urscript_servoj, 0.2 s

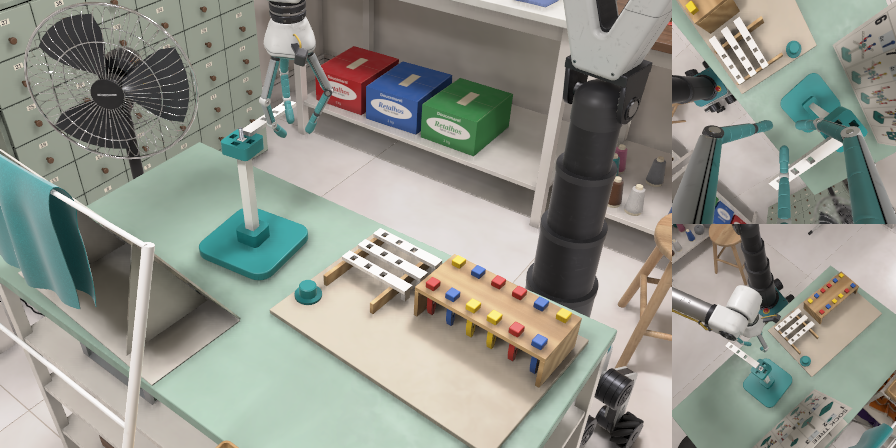R joints 114 55 -121 91 -78 80 -92, 533 -304 257, -1 -2 -100, 56 -83 2, 40, tips 0 -26 200, 23 14 200, -23 14 200. Torso joints 516. Base. Camera 1234 598 907, -52 -60 -61, -74 67 -2
servoj([1.9958, 0.9574, -2.1144, 1.5890, -1.3549, 1.4006, -1.6128])
rq_move(196)
set_thumb([0.000, -0.026, 0.200])
set_index([0.023, 0.014, 0.200])
set_middle([-0.023, 0.014, 0.200])
set_torso([0.516])
set_base([0.000, 0.000, 0.0000])

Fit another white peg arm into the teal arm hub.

servoj([1.9217, 0.8879, -2.1099, 1.7290, -1.4018, 1.2947, -1.7685])
set_base([0.000, 0.000, -0.0001])
